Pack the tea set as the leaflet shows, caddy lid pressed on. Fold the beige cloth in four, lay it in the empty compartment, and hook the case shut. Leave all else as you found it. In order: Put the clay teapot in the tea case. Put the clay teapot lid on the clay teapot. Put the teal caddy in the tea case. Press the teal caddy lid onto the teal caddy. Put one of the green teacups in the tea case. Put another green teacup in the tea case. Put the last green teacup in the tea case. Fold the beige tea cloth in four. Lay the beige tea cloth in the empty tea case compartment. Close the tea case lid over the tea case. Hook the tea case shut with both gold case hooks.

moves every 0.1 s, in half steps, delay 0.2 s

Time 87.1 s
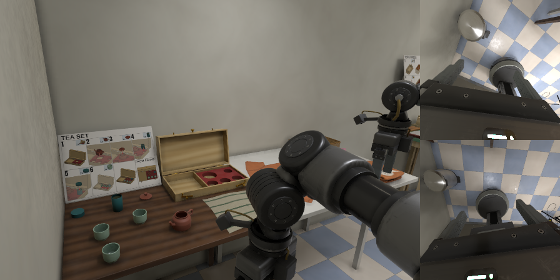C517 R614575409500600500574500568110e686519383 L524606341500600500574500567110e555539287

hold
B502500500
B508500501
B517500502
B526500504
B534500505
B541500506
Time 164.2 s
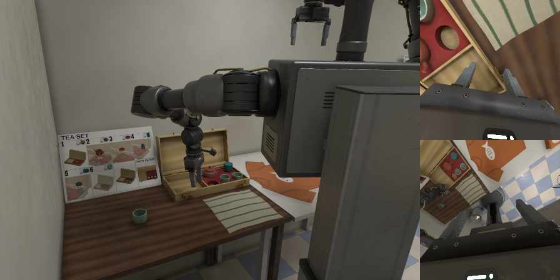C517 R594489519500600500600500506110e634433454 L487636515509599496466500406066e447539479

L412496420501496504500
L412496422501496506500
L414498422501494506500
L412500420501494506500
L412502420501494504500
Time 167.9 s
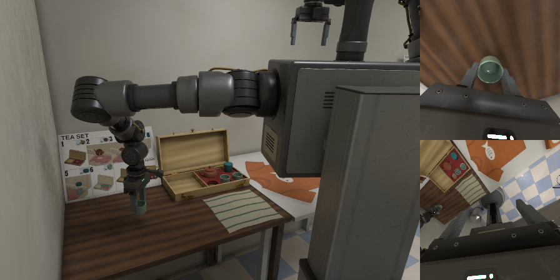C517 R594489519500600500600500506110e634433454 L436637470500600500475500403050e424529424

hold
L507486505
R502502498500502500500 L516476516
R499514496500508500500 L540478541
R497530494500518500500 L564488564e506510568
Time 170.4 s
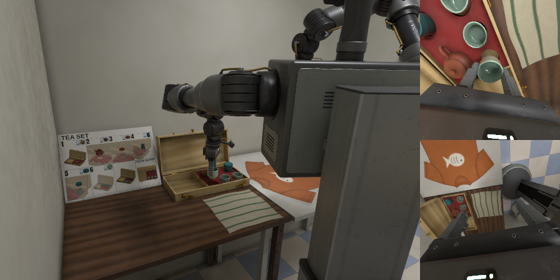C517 R587543506500600500549500413110e646450488 L507633539500600500475500403050e470539499

R502500500
R500508500500508500460 L500506500
R497520496500520500460 L500516500
R495538491500534498460 L498528500
R494554485500550498460 L498538500
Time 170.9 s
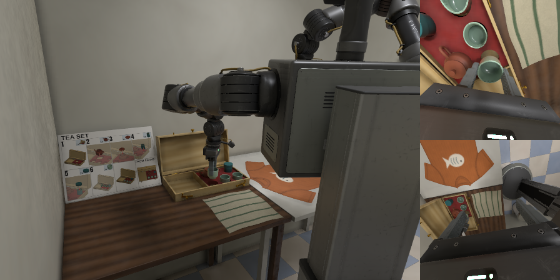C517 R587543506500600500546500411103e646450488 L507633539500600500475500403050e470539499

R491564483500560498460 L498542500
R491568483498562498469e475536534 L500540500
R491568483497562496500 L500532502
R493566481499562496500 L502528500
R491566481500564498500 L500518498
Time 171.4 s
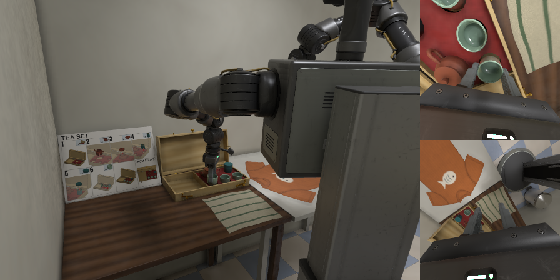C517 R585557502502600499503498400036e641457495 L507642540500600500475500403050e472545499

R491566483500564498500 L500508498
R493568483500564498500 L500502500500498500510
R493568481499562496500 L502500500500500500509
R491566481500562498500 L500492500
R489566481500562498500e471552524 L500476498500500500500
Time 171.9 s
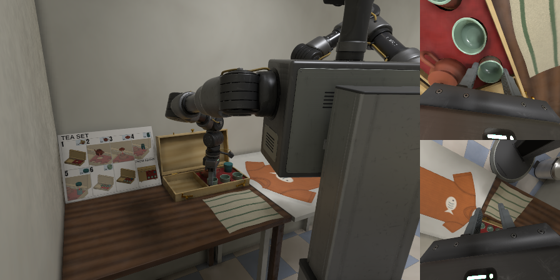C517 R583574498503600496451498413036e634469504 L507646540500600500476500403050e473547499

R491566483500564498500e473554522 L504456483500496500500
R491568481499564496500e473556522 L510440458500490502500
R491566481500564498500e479562523 L516448429500482502500e459472482
R489566481498564500500e483564523 L520474402500476502500e465478481
R491566483498564500500 L522498386499474504500e473490484
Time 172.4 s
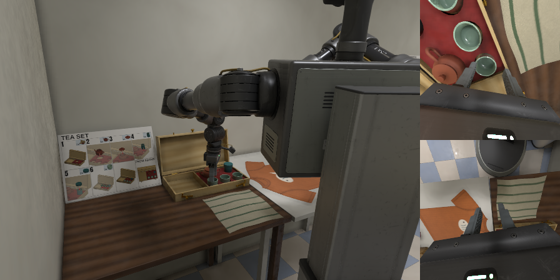C517 R581591494503600494414500450036e628482510 L508637535499600500479500402059e469543497

R490568483498562500500 L525508379499472504500e487492492
R489568481498562500500 L525510379499472504500e495500497
R489568481498562502500 L525508379498472502500e505496503
R489568481498564502500 L525510377498472502477e515506508
R490566483498564502500 L527510379499472504500e529516516
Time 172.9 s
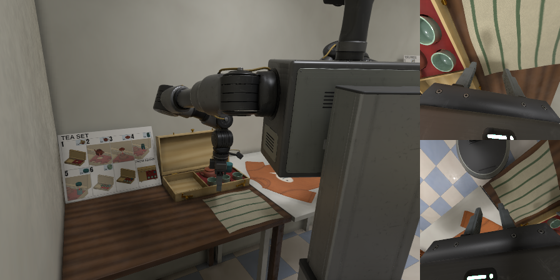C517 R578607489499600491400499501036e624499515 L513636507496600500502501400059e463540494

R490566483496564503500 L527512377499472504500e544520524
R490568483496564503500 L525514379499470504500e557528528
R492568485498562500500 L524516383499472504500e565542527
R491568483498564500500 L526520383496472503500e585548528
R490566483498562500500 L520518404498478502500e589540530
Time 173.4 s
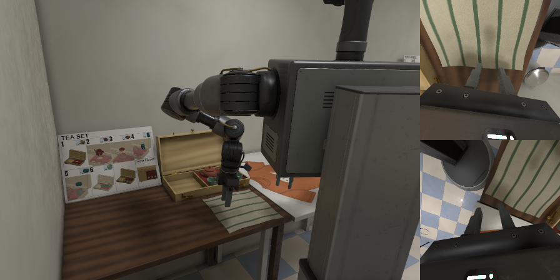C517 R576624485493599491415499553036e623517518 L519639478493600499526501403036e471544498

R490566483496562503500 L514516429498482502500e576532521
R490560485498556502500 L508508460498490502500e546522510
R494548489498546500500e509566493 L505504481
R495532493500530500500e507550493
R497516496
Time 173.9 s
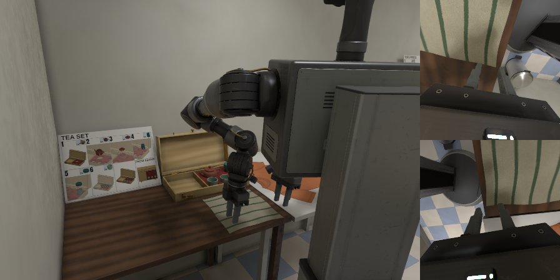C517 R573640481488599493451500587036e623535517 L523643460492600497540500408036e489553504

R500504500500504500500
hold
R500498500
R500500500 L500502500
R498510500 L498510500
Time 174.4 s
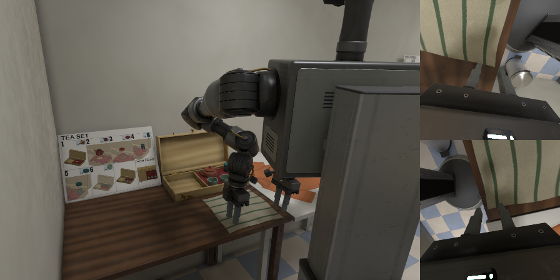C517 R573643481488599494460500592036e624542516 L523643459492600497540500408036e489554504

R498522502 L498522500
R498536502 L500536500500498500500
R498544502e509544491 L500544500
R500540502e515548490 L500540500
R500530500e515540492 L500530500
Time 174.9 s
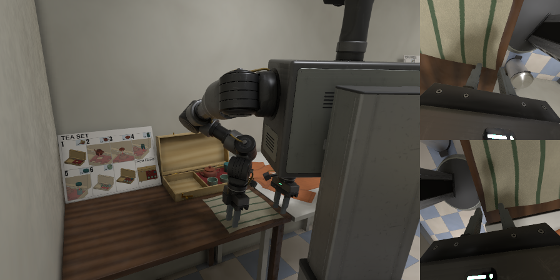C517 R572648481488599494460501592036e624545515 L523648459492600496540500408036e487557502

R500520500e509526495 L502518498
R500514500 L502512500
L502506500
hold
R500508500500500500492 L500506500500500500492
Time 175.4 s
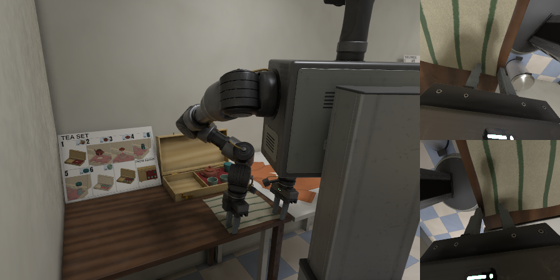C517 R572653481487599495460500592036e626553514 L523653459492600497541501409036e485561499

hold
R500506500498500500492 L500506500498500498492
R500506500498500500492 L500506500498500498500
L502506498498500498492
R502506498498500498492 L502506498498500500500
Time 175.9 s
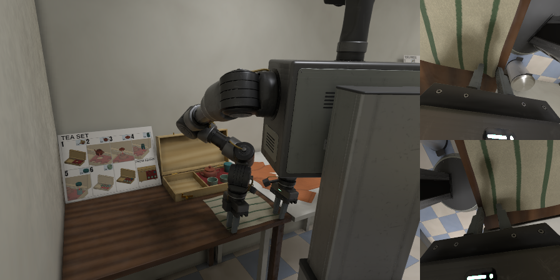C517 R572653482487599495460499592023e626553514 L523653460492600498541501409028e485562499

L501506496498500500492
R502506498498500500493
R502506498498500500500 L499506496498500500494
R501506496498500500497
L500506498498500500497
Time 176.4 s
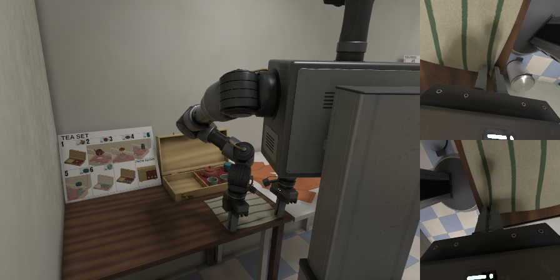C517 R572653482487599495460499592007e626553514 L523653460492600498541501409007e485562499

R502508498498500498497
hold
hold
L498506500498500500497
hold
hold
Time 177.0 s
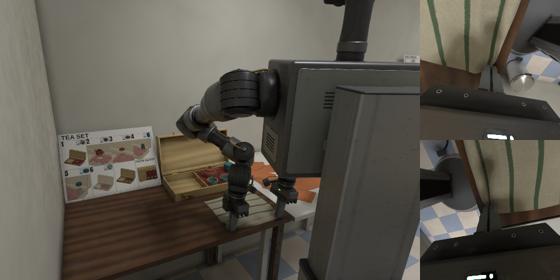C517 R572653482487599495460499592002e626553514 L523653459492600497541501409003e485562499

R499492504 L495492505
R494476513 L492476513
R488448528 L488448528
R484428541 L483428539
R477422554 L479422550
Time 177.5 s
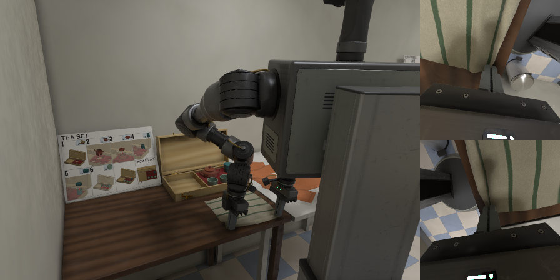C517 R572651483487599494460500592002e626551514 L523651460492600497541500409002e484560499

R473428563e494430513 L472430559
R466444576e493440509 L466444574
R462460584e488454504 L462460584
R458492589e481482497 L460492589
R461520591 L461520591
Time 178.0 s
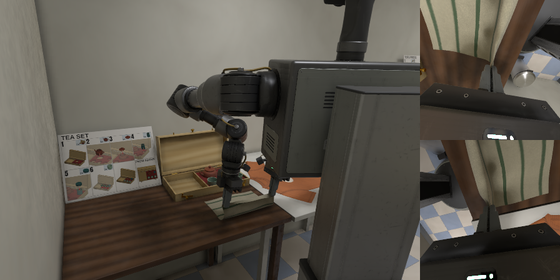C517 R566635496487599494460500592002e625536518 L517635473492600497541500409002e474540501

R462548586 L462546586e466508477
R465560580 L465560580e479520483
R471566567 L471566565e495530491
R479564552 L477562550e503532495
R485554535 L485552535
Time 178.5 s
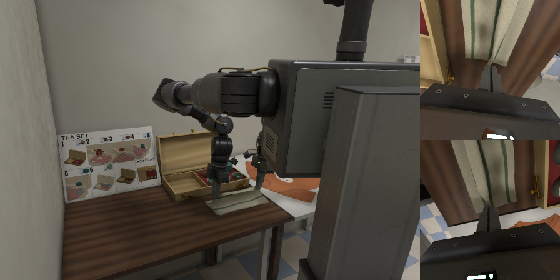C517 R557640517488599493460501592002e617538515 L508640495492600496541500409002e463536495

R489540524502500502513e479544479 L491540522502500500513
R496524513e492532487 L495522511
L498508502
hold
hold
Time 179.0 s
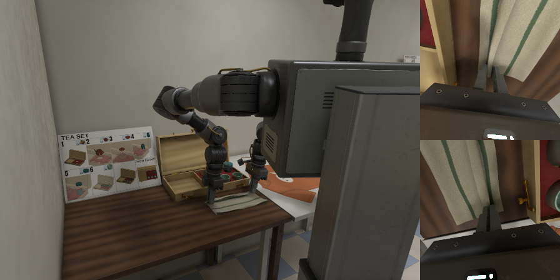C517 R553651526487599494460500592011e610549509 L504652503492600496541500409015e464542494

hold
hold
hold
hold
hold
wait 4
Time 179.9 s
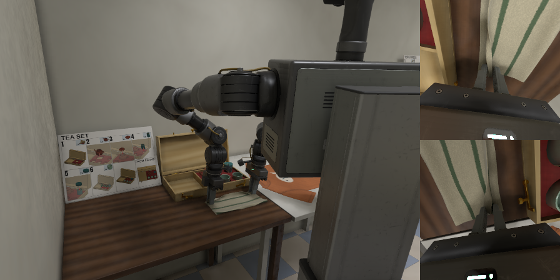C517 R553652526487599494460500592015e610549509 L504652503492600497541500409015e464542494

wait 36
R500500502 L498500502
R498500512 L491500509
R498500527 L482500519
R496500539 L476500528
R496496545e467516481 L472498532
R497476537e479498493 L473482526
R503456524500502500500 L480462517500502500500
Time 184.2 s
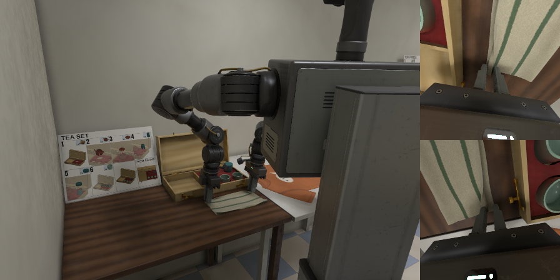C517 R552652532487599494460500592015e607550508 L500652507492600497541500409015e463542494

R512440514501512504500 L493446507500510500500
R519440505501524508500 L506442501500520498500
R523450503502534512500 L520456497498530498500
R522462501502538514500 L528474498498536498500
R520476499502540514500 L530490498498540498500e523488519
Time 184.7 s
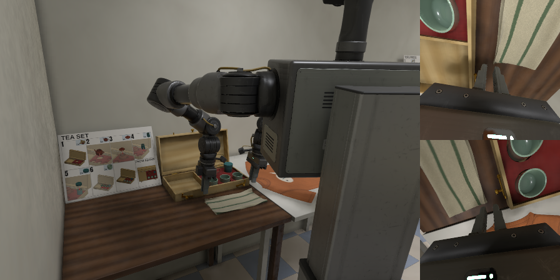C517 R554640536483599497470498595015e612545511 L498642510493600497533500405015e460535493

R520482499502540514500 L530496498500540498500
R520484497502540514500 L532498499500540498500
R522484499502540514500 L532500497500542498500
R522484499502540514500 L534500497500542498500
R522486499502540514500 L532498497500540498500
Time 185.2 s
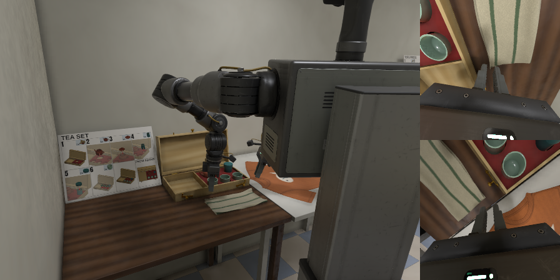C517 R559635536472596506504494600015e632545517 L505639509493600499500499400015e464532496

R522486499502542514500e557514500 L534498499497540496500
R522484499502540514500e552512498 L532498499497540496500
R522482499502540514500e546512497 L532500497500540498500
R522484499502540514521e544514496 L532498497500542498500
R522486499502540514500e540516494 L532498497500542498500
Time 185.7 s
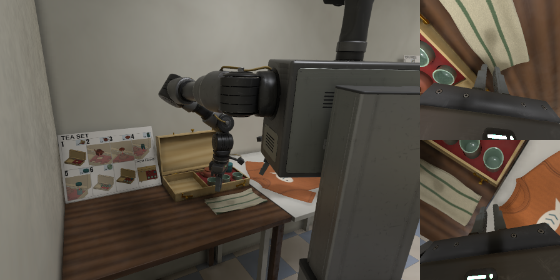C517 R565631536466592519538495592015e646549518 L513639509495600500465498406015e469532499

R522484501504540514500e536514495 L532498497500540498535
R522486499504536512500e529514494 L532500497500540498500
R518488499501530510500e521510495 L534500497497540496500
R510494501501518506500e514508496 L532498497497540496500
Re506502499 L532500497500540498500
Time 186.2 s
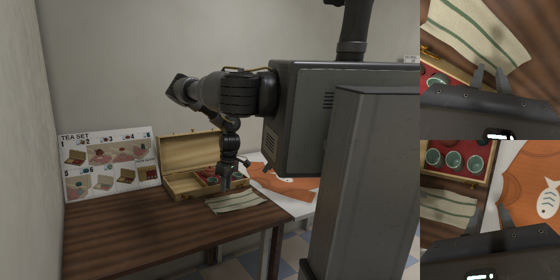C517 R570627536464587533566499575036e656552516 L521639508497600501435499424034e475532503

R500500500 L532498497500542498500e520504509
L532498497500540498500e515512506
L528498498498536498500e513514504
L524500499500528498500e515506506
L514500500500518498500e507502503
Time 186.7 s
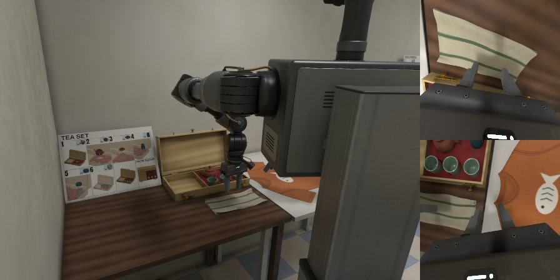C517 R571626536465587535570500571036e657553516 L529639508499600501413500450050e480532505

hold
hold
hold
L500510498500498500500
L502524498
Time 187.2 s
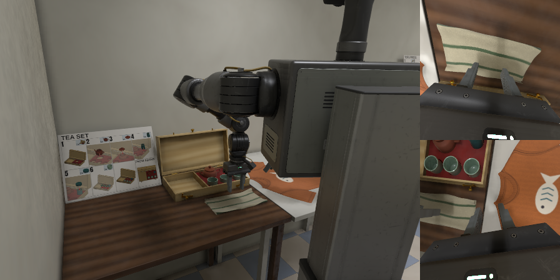C517 R571626536465587535570500572036e657553516 L531639508500600500408500460050e482533506

L504542497500496500500
L506552497500494500500
L504550499
L502540500
L502528498500498500500
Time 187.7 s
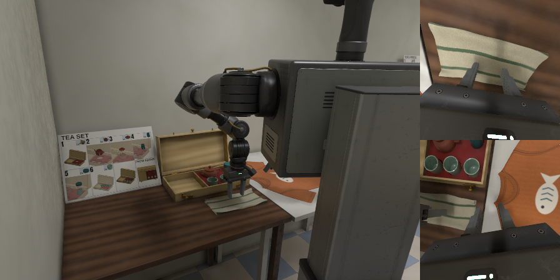C517 R571626536465587535570500572036e657553516 L532647507500600500410500457050e483539506

L502522498
L500516500
L500514500
hold
hold
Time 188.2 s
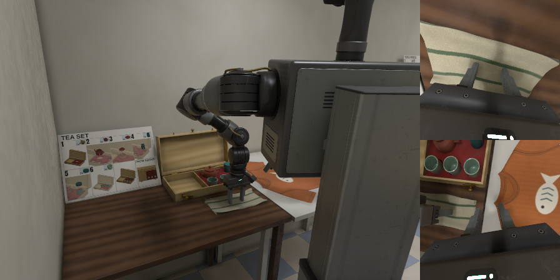C517 R571626536465587535570500572036e657553516 L532653507500600500410500456050e484545505

L500506500500500500492
hold
L500506498500500500492
L498506498500500500492
L498506498500500500492
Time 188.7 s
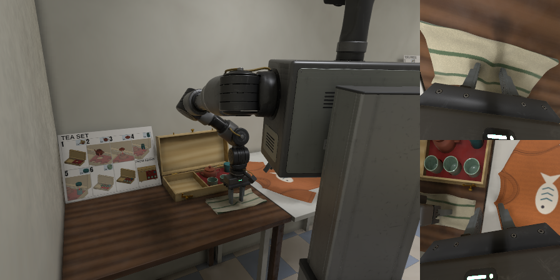C517 R571626536465587535570500572036e657553516 L533653507500600500410500456039e484545505

L498506498500500500492
L500506498500500500492
L500506500500500500492
L500506500498500500492
L500506498498500500492
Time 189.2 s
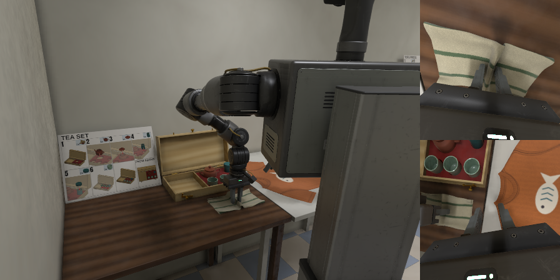C517 R571626536465587535570500572036e657553516 L532653507500600501410500456020e484545505

L500506498500500500493
L500506498500500500495
hold
L500506500500500500496
L500502500
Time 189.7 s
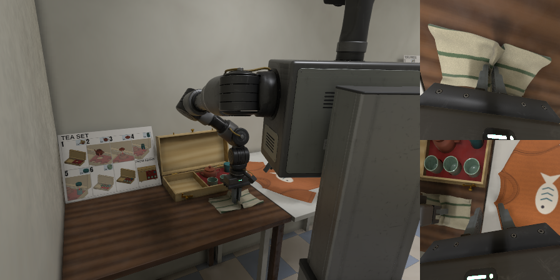C517 R571626536465587535570500572036e657553516 L532653507500600500410500456009e484545505

L500490498500500500497
L500470498e499472506
L500438500
L500414500
L500404498
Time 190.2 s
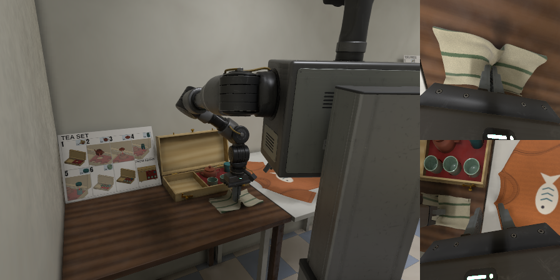C517 R571627536465587535570500572036e657553516 L532650507500600500410500456003e484543505

L496406499498496500500
L484414498498484500500
L471428498498472500500
L463448495500462500500e465456485
L461464496500458500500
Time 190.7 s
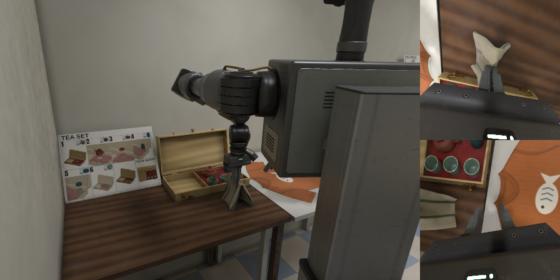C517 R571626536464587535570500572036e657553516 L531627507500600500413500450003e480527506

L461478496500456500500
L461484496498456500500
L461490496498456500500
L459490496500456502500
L459492496500458502500
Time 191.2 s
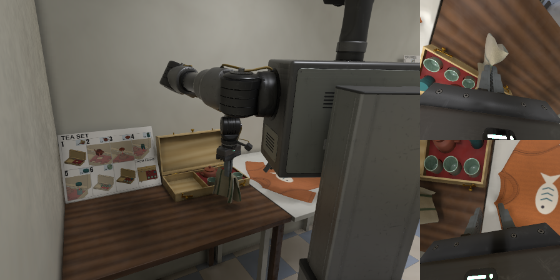C517 R571626536465587535570500572036e657553516 L521620506500600500436500423003e470520501

L461490496500458500500
L461490496500456500500
L459490496500456500500
L459492496500458500500e468488472
L459492496500456500500
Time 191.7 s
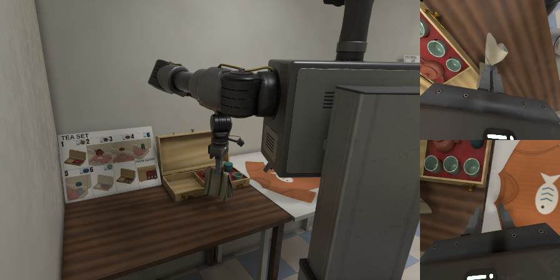C517 R571626536465587535570500572036e657553516 L511618505500600500468500405003e461519494

L461492496500456500500
L461490496500456500500
L461490496500458500500
L459490496500456500500
L459492496500456500500
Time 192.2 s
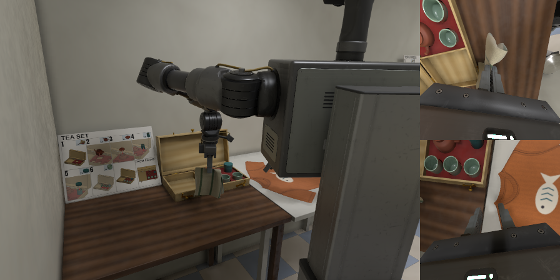C517 R571626536465587535570500572036e657553516 L501616504500600500505500400003e452517487

L461492496500458500500
L465492497500462502500
L471492498500468502500
L484496498500480500500
L494498499
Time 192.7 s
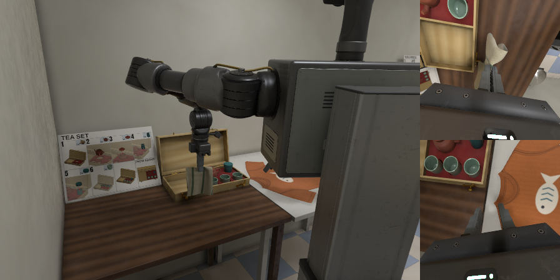C517 R571626536465587535570500572036e657553516 L492614503500600500538500408003e445517479

hold
hold
hold
hold
hold
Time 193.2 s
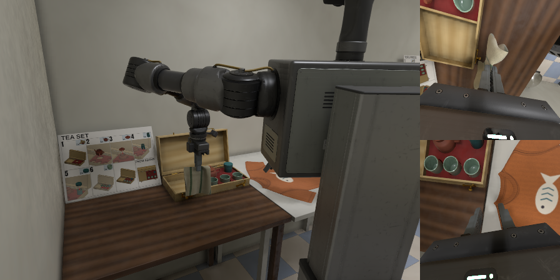C517 R571626536465587535570500572036e657553516 L490613503500600500544500410003e443516477

hold
L496506513
L488514528
L478526546e510510513
L472532557e512510516
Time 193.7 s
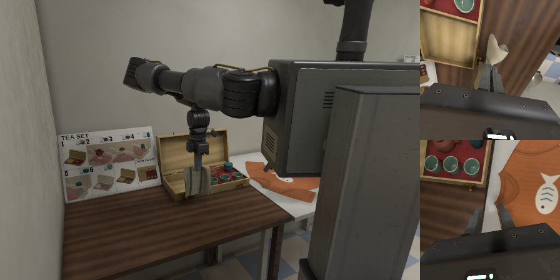C517 R571626536465587535570500572036e657553516 L490614504500600500544500410003e443517477

L469536565
L469538565
L469540563
L470542561
L470546561
